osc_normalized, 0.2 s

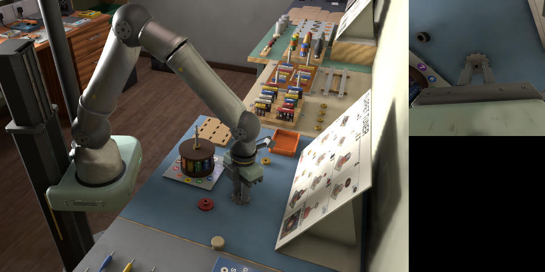R 494 -151 19, 0 0 -100, 62 -78 0, 21. Base. Camera 433 -862 703, -5 82 -57, 100 5 -1

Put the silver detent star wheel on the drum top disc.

[0.000, 0.001, 0.050, 0.000, 0.000, 0.000, 0.72, 0.000, 0.000, 0.000]
